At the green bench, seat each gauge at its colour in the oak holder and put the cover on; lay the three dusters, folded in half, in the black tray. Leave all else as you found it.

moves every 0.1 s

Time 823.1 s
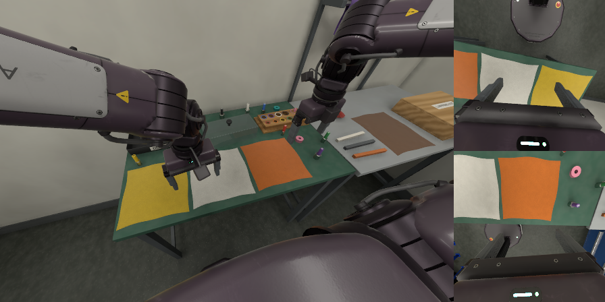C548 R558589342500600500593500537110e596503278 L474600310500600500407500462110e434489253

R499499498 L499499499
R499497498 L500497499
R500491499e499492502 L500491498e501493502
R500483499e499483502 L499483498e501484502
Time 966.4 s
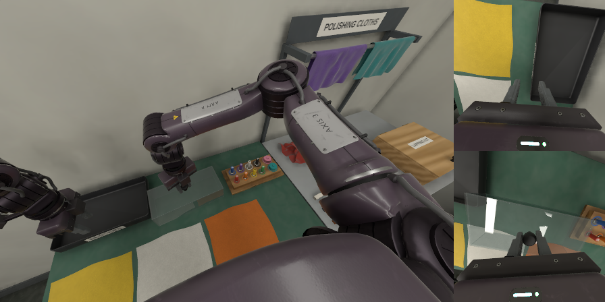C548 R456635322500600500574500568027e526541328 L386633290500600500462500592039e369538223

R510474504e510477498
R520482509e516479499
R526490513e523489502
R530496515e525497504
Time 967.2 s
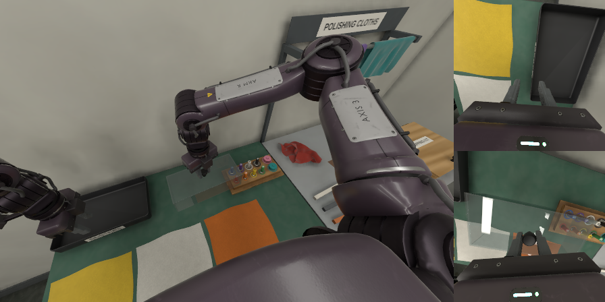C548 R476627333500600500574500567027e546532329 L386633290500600500462500592039e369538223

R530498515500501500500e524499499
R530498515500502500500e524499498
R530498515
R530498515
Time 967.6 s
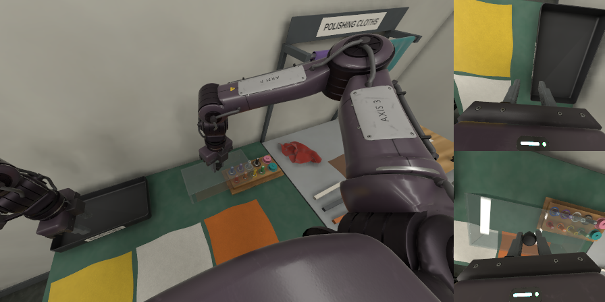C548 R489627340500600500576500566027e557532328 L386633290500600500462500592039e369538223

R530498515500501500500
R530499514500502500500
R529499514
R529498514500501499500e517499495
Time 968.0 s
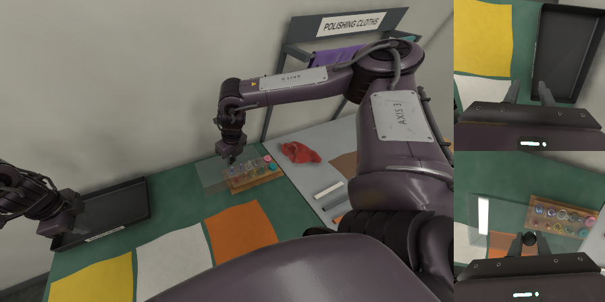C548 R501627347500600500576500564027e568533325 L386633290500600500462500592039e368538222

R530498515e517499494
R529498515501501500500e516502494
R529499514501502500500e518502493
R529498514e514501494
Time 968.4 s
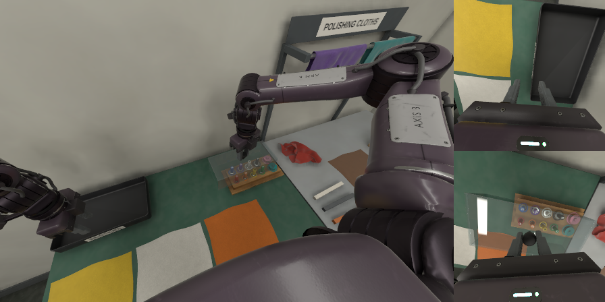C548 R514627353500600500578500563027e577533322 L386633290500600500462500592039e368538222

R529498514e513502494
R529499514
R526503513
R522508510
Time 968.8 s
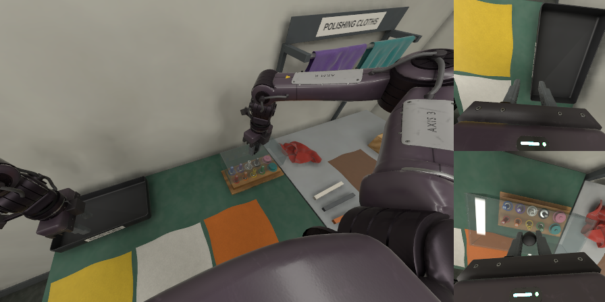C548 R526628360500600500578500563027e584535319 L386633290500600500462500592039e368538223

R513515505
R504519501
R499519499
R499516499
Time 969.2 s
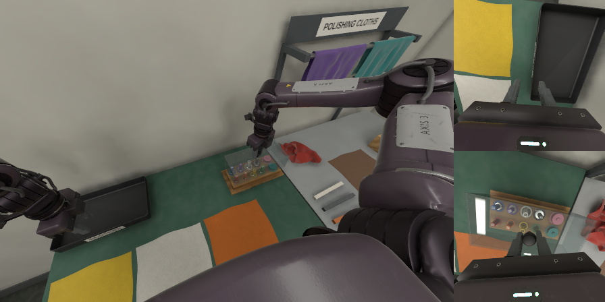C548 R529637362500600500578500563027e584539319 L386633290500600500462500592039e368538222

R500511499
R501507498
R501503498
hold
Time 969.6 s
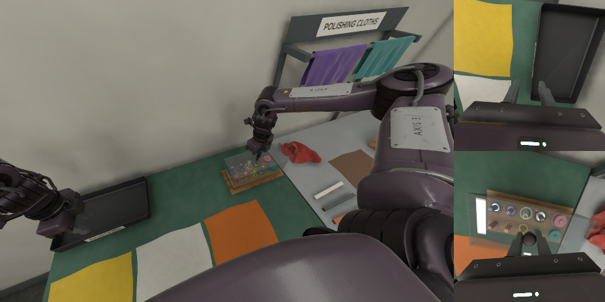C548 R530641361500600500578500563027e583540320 L386633290500600500462500592039e368538222

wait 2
R500498499
hold
R499498499
hold
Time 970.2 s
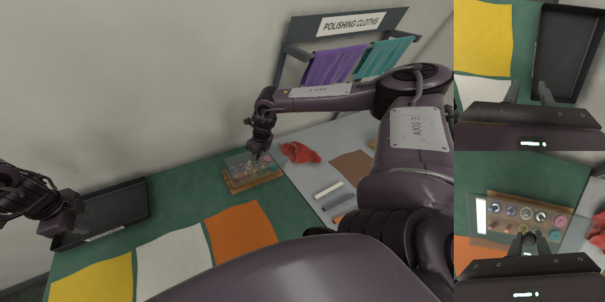C548 R529641362500600500578500563027e583540320 L386633290500600500462500592039e368538223

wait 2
R500498498
R500499497
R499499497
R499500497
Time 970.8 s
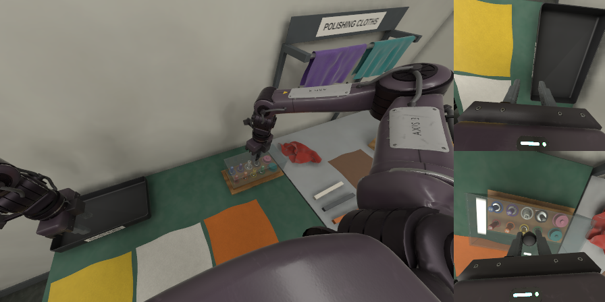C548 R529641361500600500578500563027e583541320 L386633290500600500462500592039e368538223

hold
R500500499
R500500499
R500501499
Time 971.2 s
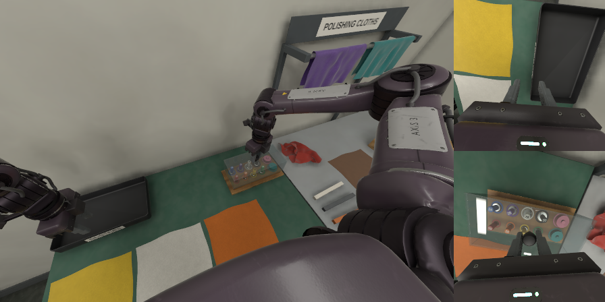C548 R529642361500600500578500563027e583541320 L386633290500600500462500592039e368538223

R500502499
R500502499
R501502499
R501502499
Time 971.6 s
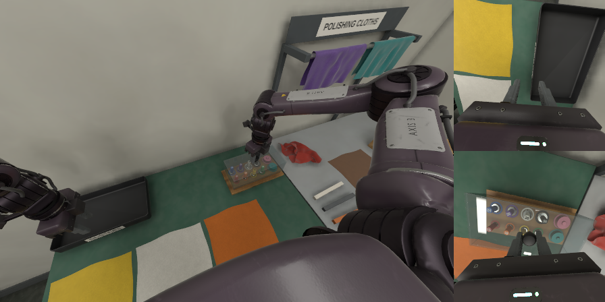C548 R529644361500600500578500563027e582542321 L386633290500600500462500592039e368538222

R501502498e498506502
R500502498e499509502
R500502499
R500502499
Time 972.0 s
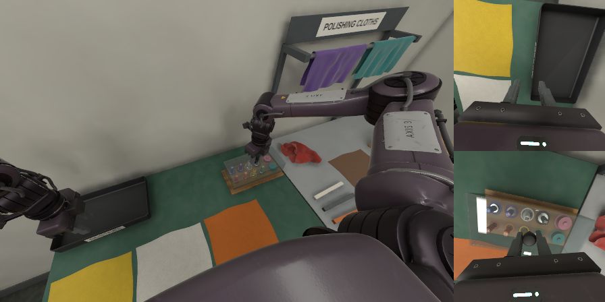C548 R529646361500600500578500563027e583544321 L386633290500600500462500592039e368538223

R500502499
R501502499
R501502498
R500502498
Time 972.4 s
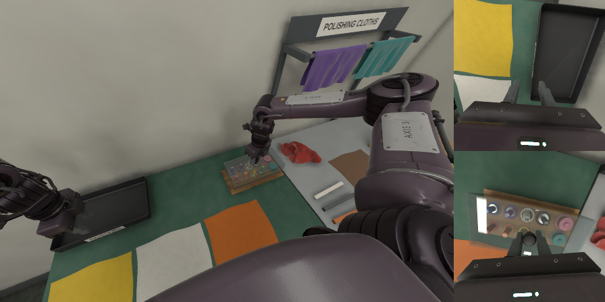C548 R529648361500600500578500563027e583545321 L386633290500600500462500592039e368538222

R500502499
R501502499
R501502499
R501503498
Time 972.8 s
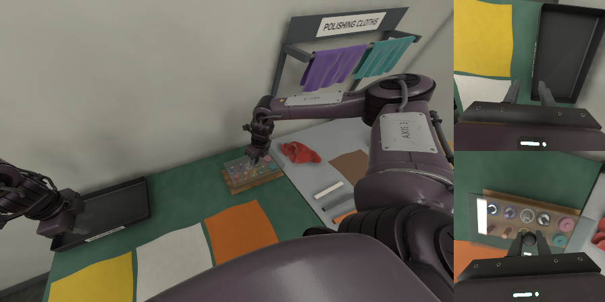C548 R529649361500600500578500563027e582546322 L386633290500600500462500592039e368538223

R501498499
hold
hold
R500498498
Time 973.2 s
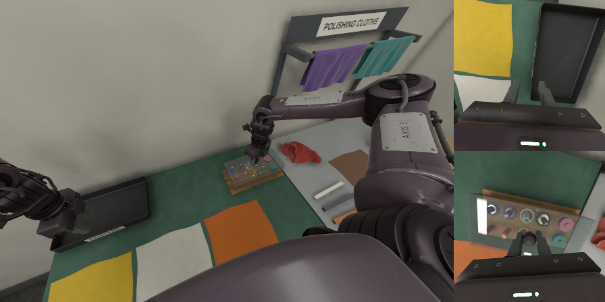C549 R529649361500600500578500563027e582546321 L386633290500600500462500592039e368538222

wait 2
R500499499500500500515
hold
R501499498
hold
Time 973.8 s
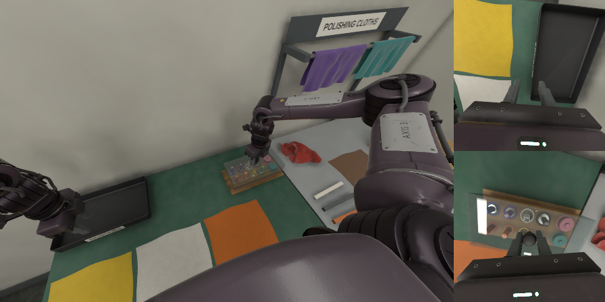C548 R529649361500600500578500563035e582546322 L386633290500600500462500592039e368538223

hold
hold
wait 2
R500494499 L503500500
R500488499 L506501501
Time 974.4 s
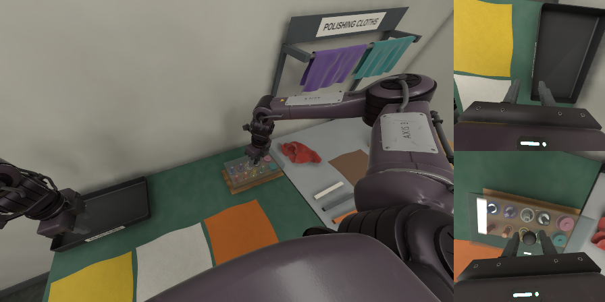C548 R529648361500600500578500563042e583545321 L386633290500600500462500592039e368538223

R500481499 L509501501
R498476497500498500500 L511502501
R492478489500493500500 L513503502
R486484481500489500500 L515504502
